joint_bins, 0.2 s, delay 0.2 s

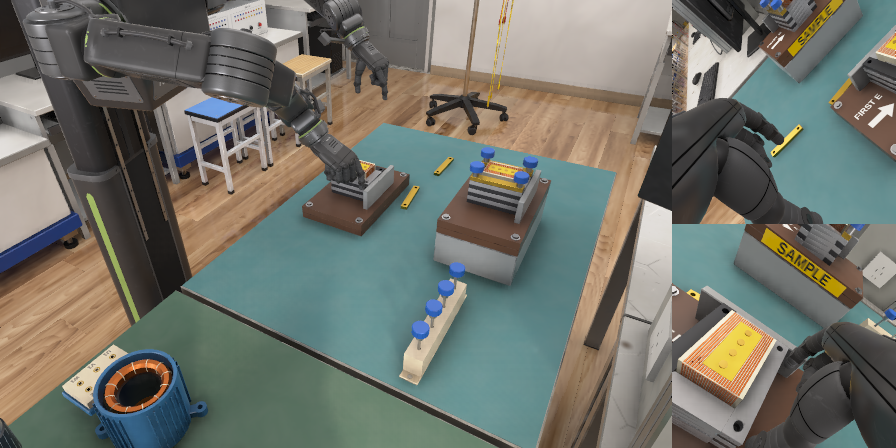R joints 90 9 -122 108 41 -75 137, 455 34 77, 4 16 -99, 96 -27 0, 46, tips 12 -1 104, 13 79 105, 5 36 62, -8 34 56, -18 33 50. L joints 105 82 -118 125 65 -44 31, 453 290 182, 0 0 -100, -93 38 0, 46, tips 12 1 104, 13 -79 105, 5 -37 62, -9 -34 55, -18 -33 50. Torso joints 740. Base. Camera 708 -842 617, -25 77 -58, 96 28 -3

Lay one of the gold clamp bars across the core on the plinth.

142 134 133 144 139 123 128 146 128 128 128 128 128 128 128 128 128 128 128 128 128 128 128 126 128 130 128 128 128 128 146 128 128 128 128 128 128 128 128 128 128 128 128 128 128 128 128 128 128 128
